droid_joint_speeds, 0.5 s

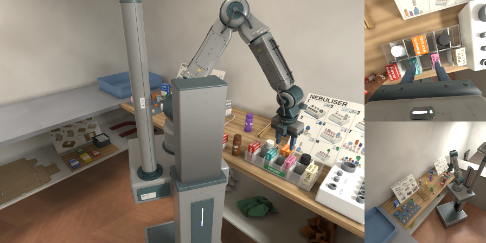R joints 74 28 -41 126 52 33 -86, -52 -415 941, 6 -19 -98, -93 -36 1, 50. Torso joints 554. Base. Camera -677 177 1450, 86 -21 -46, -25 -97 -2

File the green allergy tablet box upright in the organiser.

[-0.89, -0.21, -0.28, 0.36, -0.21, -0.22, 0.96, 0.55, 0.000, 0.000, 0.000, 0.000]
